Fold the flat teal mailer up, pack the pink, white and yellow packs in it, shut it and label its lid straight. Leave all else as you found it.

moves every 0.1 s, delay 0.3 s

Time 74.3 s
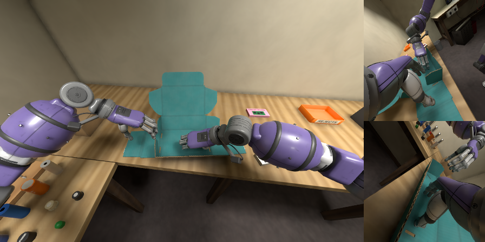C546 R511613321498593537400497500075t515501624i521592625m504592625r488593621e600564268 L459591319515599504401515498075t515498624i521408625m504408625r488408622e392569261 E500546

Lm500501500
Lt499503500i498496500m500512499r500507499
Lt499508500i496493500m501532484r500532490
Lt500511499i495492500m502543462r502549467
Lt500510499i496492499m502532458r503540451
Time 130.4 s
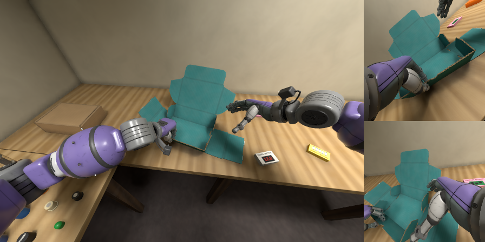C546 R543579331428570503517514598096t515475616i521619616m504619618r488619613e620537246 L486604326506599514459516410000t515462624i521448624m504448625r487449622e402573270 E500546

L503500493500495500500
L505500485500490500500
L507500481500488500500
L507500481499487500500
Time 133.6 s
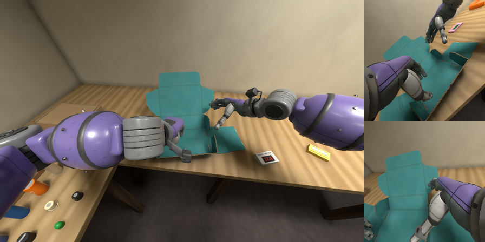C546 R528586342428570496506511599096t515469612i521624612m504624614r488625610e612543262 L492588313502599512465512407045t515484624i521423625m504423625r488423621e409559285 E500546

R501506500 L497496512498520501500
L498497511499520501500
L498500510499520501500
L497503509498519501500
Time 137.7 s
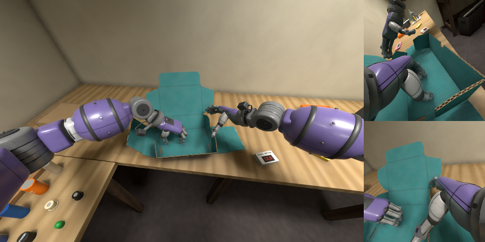C546 R524596338429570497505509599096t515463606i521629607m504630609r488630605e610549263 L489613328501600500401501489046t516485624i521424626m504425625r488423621e406559284 E500546

R498503494 Lt499495500
R499501492m501500500 Lt499494500i499502500
R499500491
R499500492
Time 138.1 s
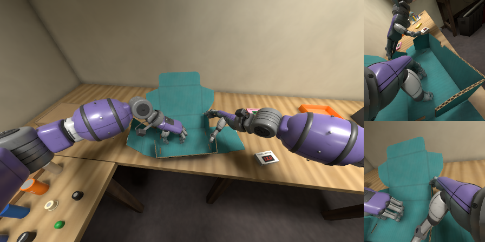C546 R523598336429570497505510599096t515463606i521629607m503630608r488630605e610550262 L489613328501600500401501489046t517485624i522424625m504424625r488423621e406559284 E500546

R499501492499499500500m501499500
R500502492
R500502492
R500503492
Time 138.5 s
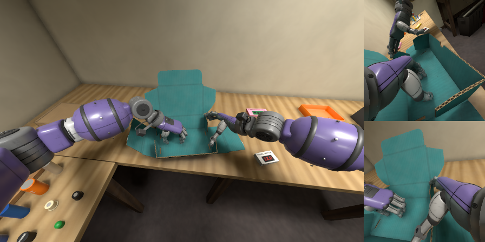C546 R523598332429570497505509599096t515463606i522630607m504631608r488630605e611550260 L489613328501600500401501489046t516485624i521424625m504424625r488423621e406559284 E500546

R499503492499499500500i498499501m500498501
R499503492
R499504493
R499505493
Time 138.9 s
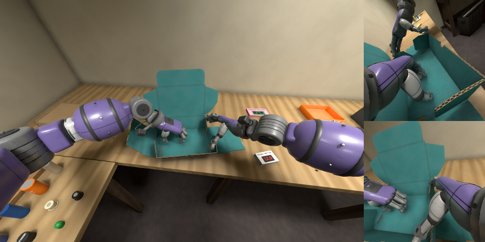C546 R523598328429570497504509599096t515463606i522630607m504631607r488630605e613550258 L489613328501600500401501489046t516485624i521424625m504424625r488423621e406559284 E500546

R499505493498499500500
R500506494i497498500
R500506494
R498508494499501500500m501498501
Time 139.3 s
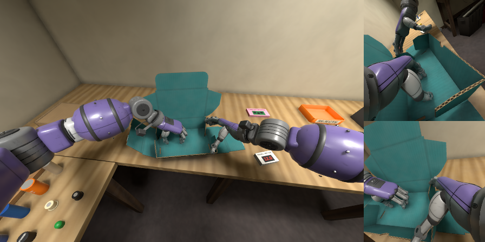C546 R522599325429570496504510599096t515463606i522630607m504631608r488630605e613550256 L489613328501600500401501489046t516485624i521424625m504424625r488423621e406559284 E500546

R496509497502503500500
R495509499504506499500i495497503e497510498
R495508500504506499500e496512498
R495507500503505500500i494495504e496511498
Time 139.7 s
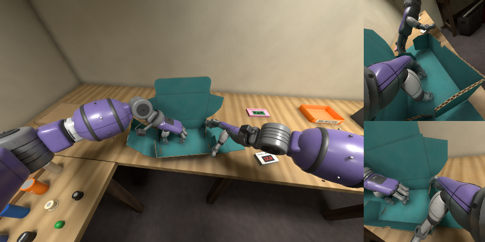C546 R522601322429570496503510599096t515463606i523631605m503631608r488630605e614551254 L489613328501600500401501489046t516485624i521424625m504424625r488423621e406559284 E500546

Ri494494504
Ri493494504m502499502
Ri493493504
hold
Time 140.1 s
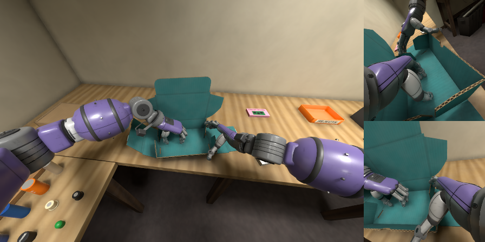C546 R521603322430571507511501599096t515463606i523632605m503630608r488630605e613556253 L489613328501600500401501489046t516485624i521424625m504424625r488423621e406559284 E500546

Ri492492504m502500500 Lt499495500
R499504502498501500500
R498503503499502500500m503500500
R497503505499502500500i491493504m503501500
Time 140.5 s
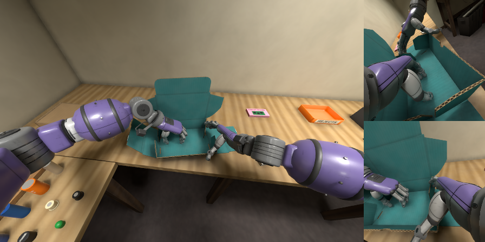C546 R520603322430571508512500599096t515463606i523631606m503629609r488630605e613556253 L489613328501600500401501489046t516485624i521424625m504424625r488423621e406559284 E500546

R497502507499502500500
R498502509i492494503m503502499
R499502510
R499502510i492497501
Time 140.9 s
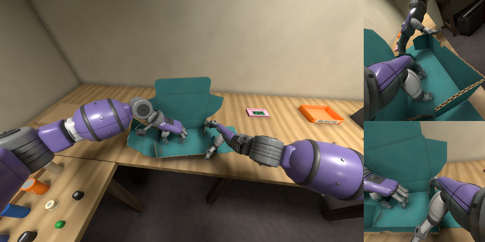C546 R520603323430571510514499599096t515463606i522629608m503629609r488630605e612557253 L489613328501600500401501489046t516485624i521424625m504424625r488423621e406559284 E500546

R499502510i492498500m504502499
R499502510i492499500
Rt499501500i492499500m504503499
Ri492499500
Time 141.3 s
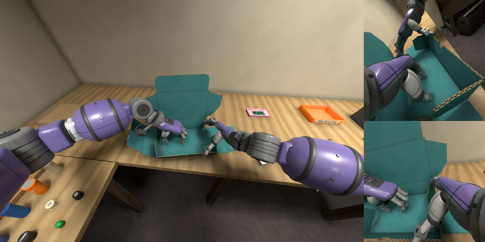C546 R519602326430571511515499599096t515463606i521627609m503629609r488630605e611558255 L489613329501600500401501489046t516485624i521424625m504424625r488423621e406559284 E500546

Rm504502499
Rt499501501i492498500
hold
Rm505501500
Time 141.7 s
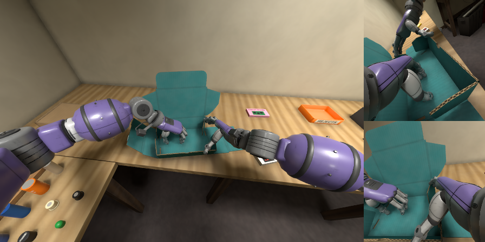C546 R519601328430571511514499599096t515463605i521629607m503631608r488630605e611558256 L489613328501600500401501489046t516485624i521424625m504424625r488423621e406559284 E500546

Rt499501501m505500500
Rt499503503i496497503m503497503r500498502
R501504502t500505504i499497502m501497501
R502503502t500511507i499493504m501495502r500497503
R503503502t500518511i499489506m500493503
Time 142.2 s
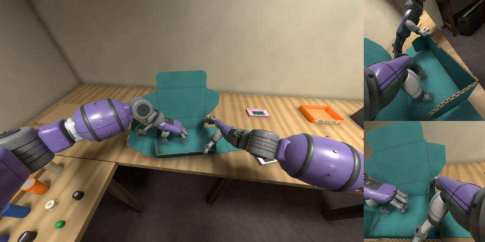C546 R519601328430571511515499599096t515463606i521630607m503632607r488630605e611558256 L489613328501600500401501489046t516485624i521424625m504424625r488423621e406559284 E500546

R503502502t499519511i498489506m500493503r500496503
R503503502t498516510
R502503502499499500500m500497502r500497503
R503503502t496505503i499498502m500499502r500497502
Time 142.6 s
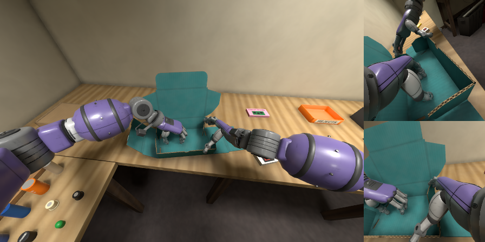C546 R520601328430571510514500599096t518469610i522625610m504627609r488627608e611557256 L489613328501600500401501489046t516485624i521424625m504424625r488423621e406559284 E500546

R503503502t495498499i499501500m500501501r500497502
R503502502t496494497i499502500m501501501r500497502
R503501502t498495498i499500501m501499502r500496503
R503501502499499501500t499499500
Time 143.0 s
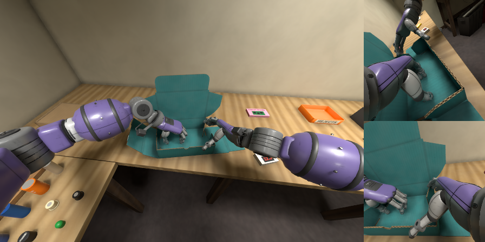C546 R521601327430571509514501599096t519481618i522619613m503622612r488624611e612556255 L489613328501600500401501489046t516485624i521424625m504424625r488423621e406559284 E500546

R503501502498499501500t500503501i498497502m500497502r500497502
R503501502498499500500t500504502i498496502m500497502r500498502
R503501502498499500500t500504502m500497502
R503501502498498500500t500504502i498496502r500499501
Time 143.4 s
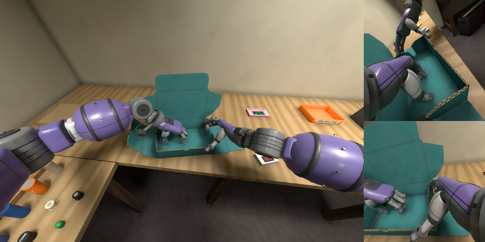C546 R522601327430571509513501599096t515476616i523621614m504623614r488619614e612555255 L489613328501600500401501489046t516485624i521424625m504424625r488423621e406559284 E500546

R503501502498498500500t500505502m500498501r500499501
R503502502497499500500t500506502i498496502m500497501r500499501
R503502501497499500500t500507503i498495503m500497502r500498501
Rt499507503i498495503m500497502
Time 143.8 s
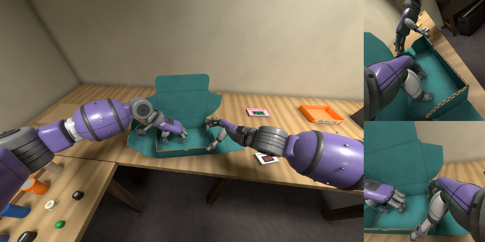C546 R523600327429571506511502599096t516479617i522618615m504620616r488617616e613553255 L489613328501600500401501489046t516485624i521424625m504424625r488423621e406559284 E500546

R502502502498499500500t499508503i498495503m500497502
R501502502t499509502i498494502m501496502r500498501
Rt500509502i498494502m501496502r500497501
Rt500509502i498494502m501495502r500497502
